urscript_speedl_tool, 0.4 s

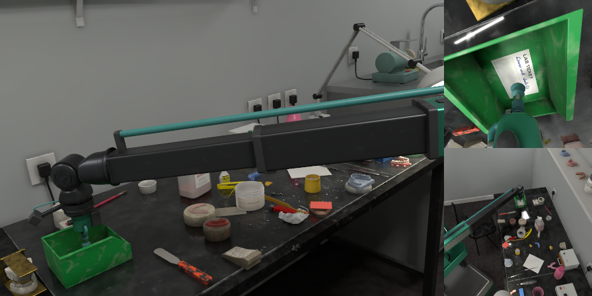R -357 483 827, 0 100 0, -59 0 80, 40. Camera 519, -3 30 95, 100 8 0

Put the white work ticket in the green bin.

speedl(in_tool([0.001, -0.001, -0.189, 0.00, 0.00, 0.00]), a=5)
rq_move(0)
